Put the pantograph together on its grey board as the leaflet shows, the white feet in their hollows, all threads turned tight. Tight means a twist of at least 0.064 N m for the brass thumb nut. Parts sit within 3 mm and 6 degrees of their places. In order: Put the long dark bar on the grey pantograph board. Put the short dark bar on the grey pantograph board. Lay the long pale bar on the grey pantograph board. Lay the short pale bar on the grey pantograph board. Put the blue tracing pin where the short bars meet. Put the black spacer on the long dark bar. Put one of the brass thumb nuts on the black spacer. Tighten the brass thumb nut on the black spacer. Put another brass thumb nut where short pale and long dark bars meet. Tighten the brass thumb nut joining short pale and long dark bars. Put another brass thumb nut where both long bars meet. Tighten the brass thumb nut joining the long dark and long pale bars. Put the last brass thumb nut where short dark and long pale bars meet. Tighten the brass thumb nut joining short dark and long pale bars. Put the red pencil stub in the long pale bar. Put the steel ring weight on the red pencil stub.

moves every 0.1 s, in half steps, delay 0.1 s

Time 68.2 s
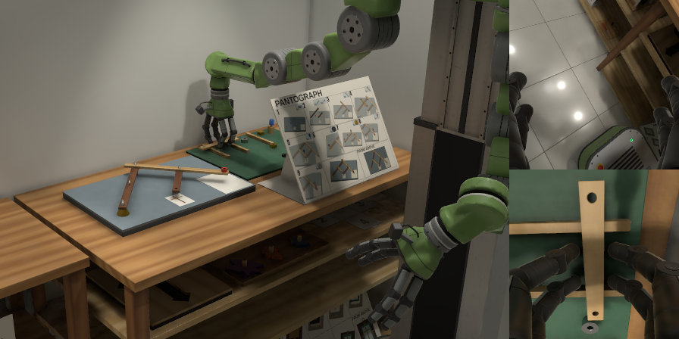C522 R473696791500600500433500575025t518480646i518521647m482521647r482479647e520618731 L552669527433573513484469594126t518574647i518426647m482426647r482574647e625650584

Rt500505500i500494500m500495500r500505500
Rt500505500i500494500m500495500r500505500
Rt500499500i500499499m500495500r500502500
Rt500505498i500491496m500493497r500508497
Rt500514493i500479490m500481491r500520491
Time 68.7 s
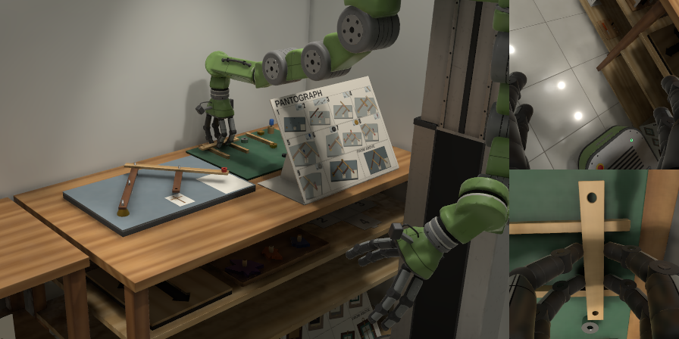C522 R473696791500600500433500575018t518483647i518516647m482516647r482483647e520618731 L552669527433573513484469594126t518574647i518426647m482426647r482574647e625650584

Rt500523489i500469484m500471484r500530484
Rt500523489i500468483m500470484r500532483
R502496500
R502488500
R504476500
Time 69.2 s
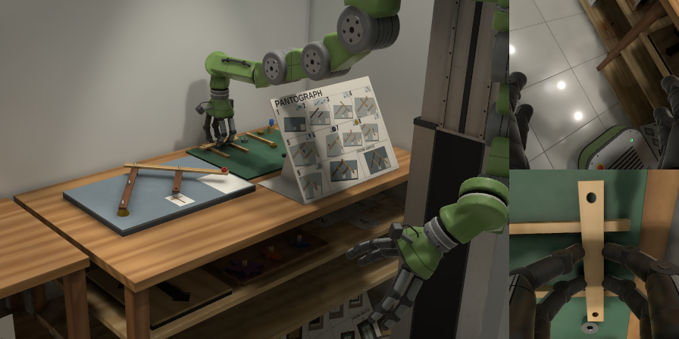C522 R473695791500600500433500575014t518485646i518515646m482515646r482485646e520617732 L552669527433573513484469594126t518574647i518426647m482426647r482574647e625650584

R504456498
R502442498
R502442498
R502452500
R504468500
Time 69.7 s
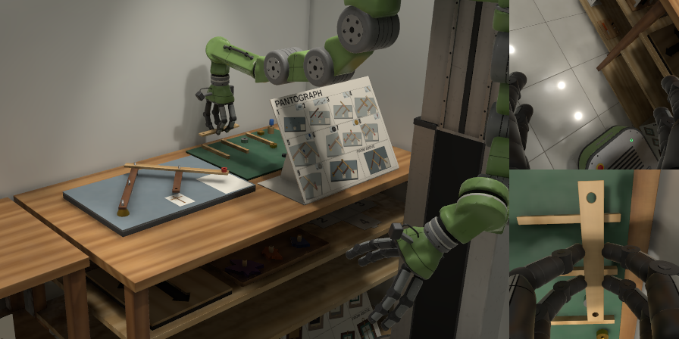C522 R473683791500600501433499575013t518485646i518515646m482515646r482485646e521617730 L552669527433573513484469594126t518574647i518426647m482426647r482574647e625650584

R502478500
R502488500
R502494500
hold
hold
R498492494500496500500
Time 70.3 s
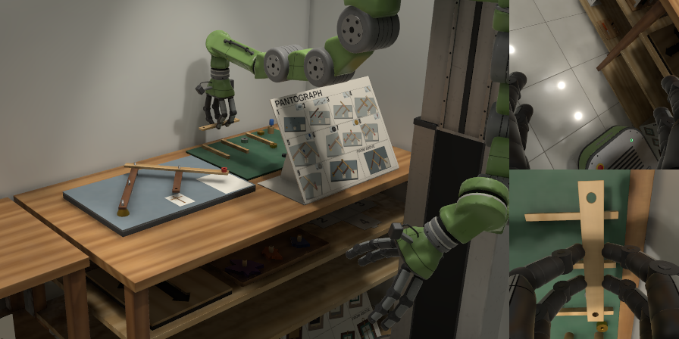C522 R473679791500600500433500575013t518485646i518515646m482515646r482485646e521615730 L552669527433573513484469594126t518574647i518426647m482426647r482574647e625650584

R491482485500490500500
R482468473500482500500e493504486 Le500498500
R473454462500474500500e487502481
R462436449500466500500
R456426439498458500500
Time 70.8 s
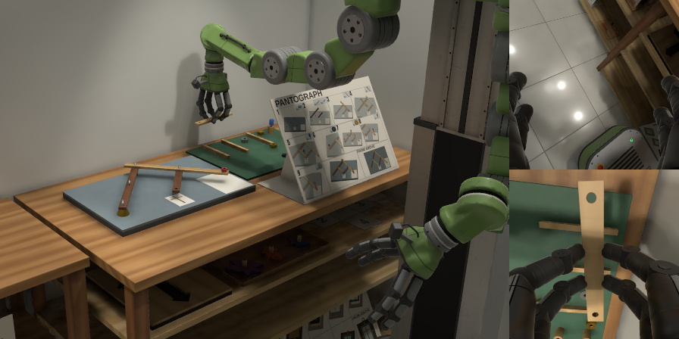C522 R467671784500600501422499562013t518485646i518515646m482515646r482485646e520616727 L552669527433573513484469594126t518574647i518426647m482426647r482574647e625649584

R451420433498454500500
R451422431498452498500
R453432429498450498500
R457444429498452500500
R463456426498452500500
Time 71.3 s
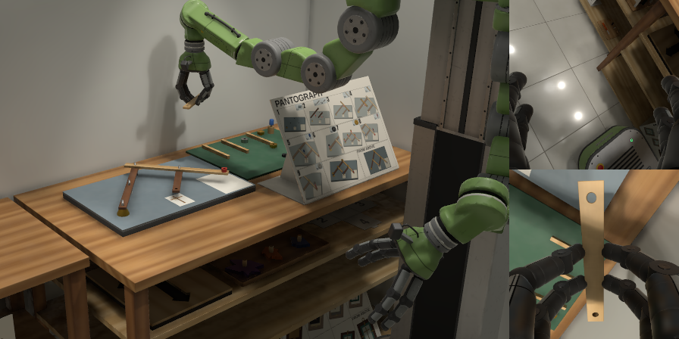C522 R454652766500600500403500523013t518485646i518515646m482515646r482485646e513608719 L551669527433573513484469594126t518574647i518426647m482426647r482574647e625649584

R465464424500452500500
R464468422500452500500e483472461 Le500508498
R466472422498452498500e483466463
R468482422498452498500e483478463
R472494424498452500500e489494463 Le500502500
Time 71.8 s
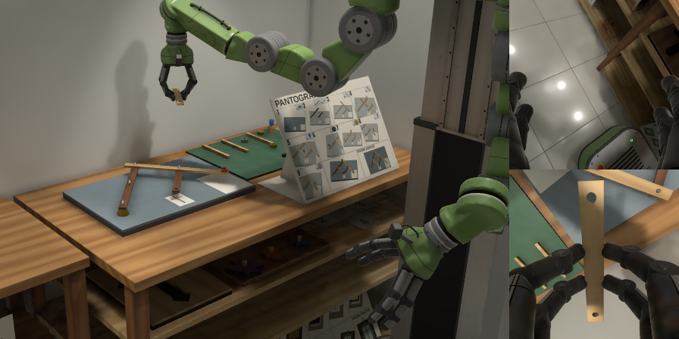C522 R443643745500600500403500477013t518485646i518515646m482515646r482485646e508602709 L551669527433573513484469594126t518574647i518426647m482426647r482574647e625650584

R476508423498452500500e491504461
R478514421500452500500e495510460
R480518421500452500500
R484524419498452500500
R486532421498452500500
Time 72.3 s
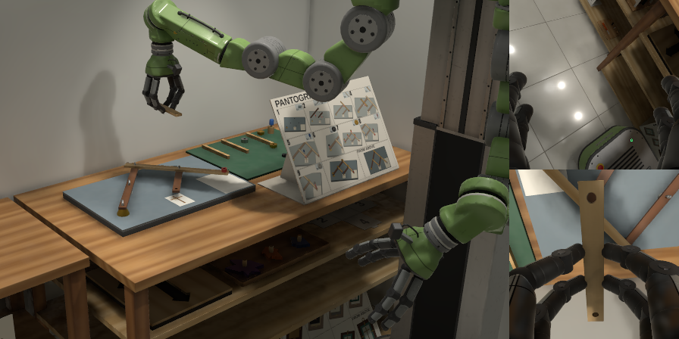C522 R436647723500600500423501436013t518485646i518515646m482515646r482485646e506604698 L551669527433573513484469594126t518574647i518426647m482426647r482574647e625650584

R488542421500452500500
R492556420500452500500
R496566420498452500500
R496570422498454500500
R497568426500456502500
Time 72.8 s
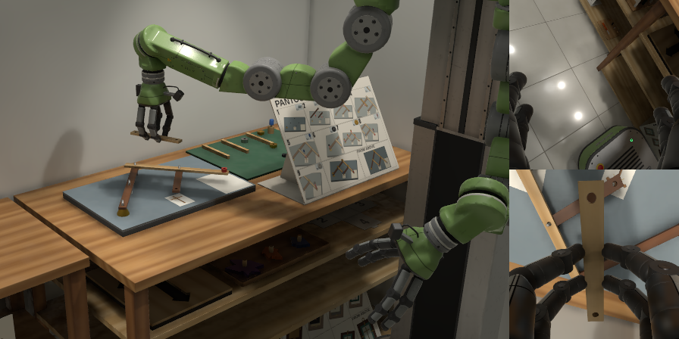C522 R433662701501600500460500408013t518485646i518515646m482515646r482485646e506615687 L551669527433573513484469594126t518574647i518426647m482426647r482574647e625650584

R500564440500464502500
R501560456498474500500
R500552474498484500500
R501542490
R504528496500498502500
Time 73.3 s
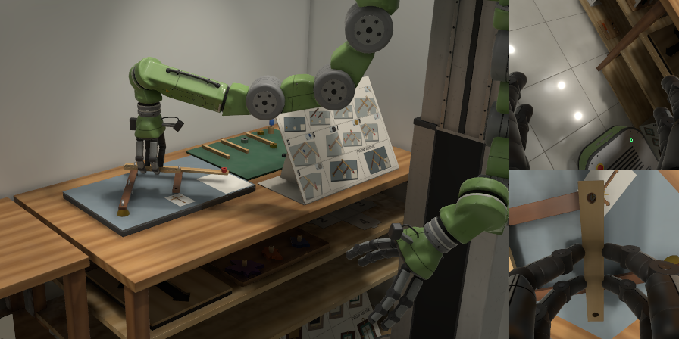C522 R432679689501600500485500401013t518485646i518515646m482515646r482485646e507625680 L551669527433573513484469594126t518574647i518426647m482426647r482574647e625650584

R504516498
R502506500
hold
hold
hold
R504504500e502510498
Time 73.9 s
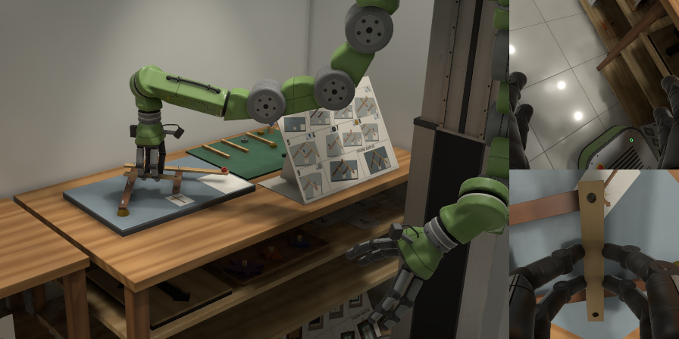C522 R432683688501600500486500401013t518485646i518515646m482515646r482485646e508628680 L552669527433573513484469594126t518574647i518426647m482426647r482574647e625650584

R504510500
R504512500
R502510500500500502500
R504512500
R504512500t500522489i500469484
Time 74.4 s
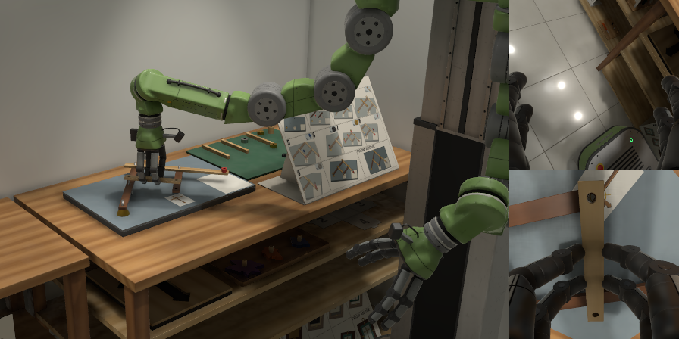C522 R432686688500600500486500401013t518485646i518515646m482515646r482485646e508630680 L551669527433573513484469594126t518574647i518426647m482426647r482574647e625651584

R502510500
R502510500
R502508500
R502506500
hold
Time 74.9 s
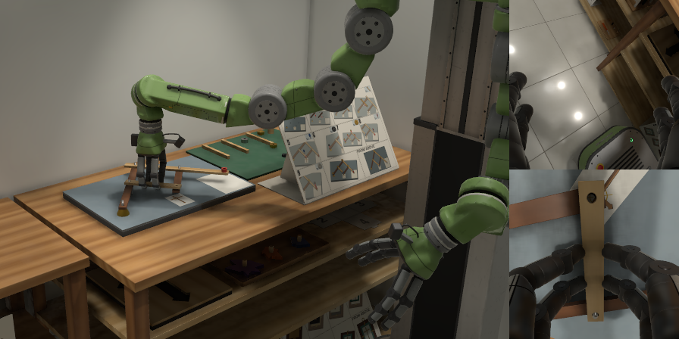C522 R432689688500600500486500401013t518485646i518515646m482515646r482485646e509631680 L551669527433573513484469594126t518574647i518426647m482426647r482574647e625651584

hold
R504498500
hold
hold
Rt500521490i500471486m500472486r500529485
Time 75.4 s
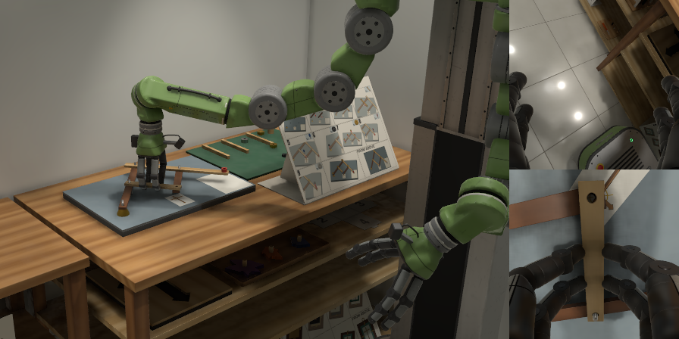C522 R432690688500600500486500401013t518485646i518515646m482515646r482485646e509631680 L552669527433573513484469594126t518574647i518426647m482426647r482574647e625651584

Rt500510496i500485494m500486494r500515494
Rt500499500i500499500m500499500r500501500
Ri500501500m500501500r500499500
Rt500498500i500501500m500501500r500499500
Ri500502500m500502500r500498500
Rt500497500i500503500m500503500r500497500
Rt500493500i500509500m500508500r500492500
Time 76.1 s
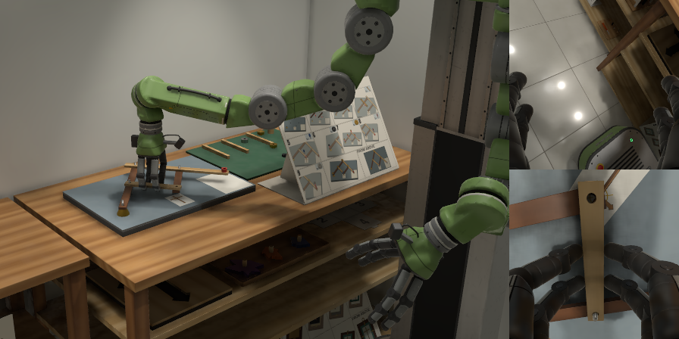C522 R432690688500600500486500401019t518482646i518517647m482517646r482483647e509631680 L552669527433573513484469594126t518574647i518426647m482426647r482574647e625651584

Ri500507500m500507500r500493500
Rr500495500
hold
hold
R502496500
R502488500
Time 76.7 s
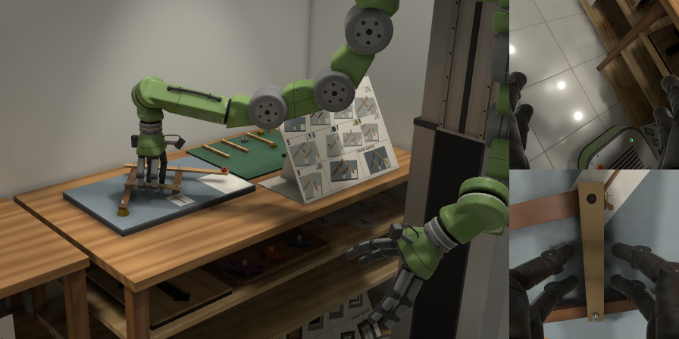C522 R432690688500600500486500401033t518475646i518525647m482525646r482475647e509631680 L552669527433573513484469594126t518574647i518426647m482426647r482574647e625651584

R502474500t500502500i500498500m500498500r500502500
R502456502t500504499i500493498m500494498r500506498
R502444500t500501500i500498500m500498500r500502500
R502444500t500504499i500493498m500494498r500507498
R504452500t500499501i500502501m500502501r500498501
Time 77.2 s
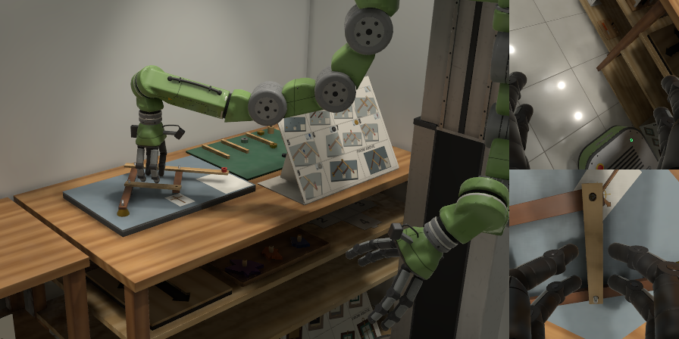C522 R432681688500600500486500401027t518478646i518521646m482521645r482479646e509628680 L551669527433573513484469594126t518574647i518426647m482426647r482574647e625651584

R504464500
R502478500
hold
R502496500
hold
